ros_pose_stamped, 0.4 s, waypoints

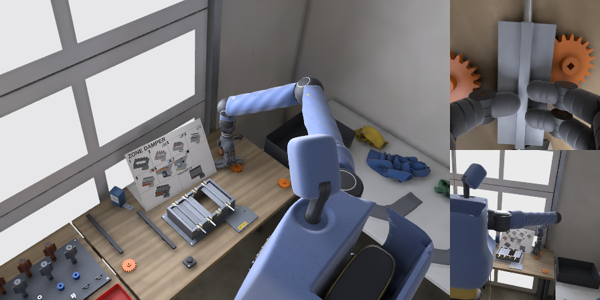R 765 -574 21, -9 4 -100, -86 51 10, 5, tips 0 -16 159, 15 11 161, -15 11 160. Base. Camera -164 689 1736, 42 -55 -72, -76 -64 5
pose: {position: {x: 0.7652, y: -0.5742, z: 0.0208}, orientation: {x: 0.494, y: -0.868, z: -0.039, w: 0.029}}
gripper: {position: 0.0046}
thumb: {thumb_x: 0.0000, thumb_y: -0.0162, thumb_z: 0.1591}
index: {index_x: 0.0152, index_y: 0.0108, index_z: 0.1607}
middle: {middle_x: -0.0152, middle_y: 0.0110, middle_z: 0.1601}
base: {forward: 0.0000, left: 0.0000, turn_left: 0.000}

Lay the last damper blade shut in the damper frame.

pose: {position: {x: 0.7529, y: -0.5961, z: 0.0341}, orientation: {x: 0.493, y: -0.869, z: -0.030, w: 0.024}}
gripper: {position: 0.0000}
thumb: {thumb_x: 0.0000, thumb_y: -0.0082, thumb_z: 0.1541}
index: {index_x: 0.0152, index_y: 0.0038, index_z: 0.1567}
middle: {middle_x: -0.0152, middle_y: 0.0055, middle_z: 0.1576}
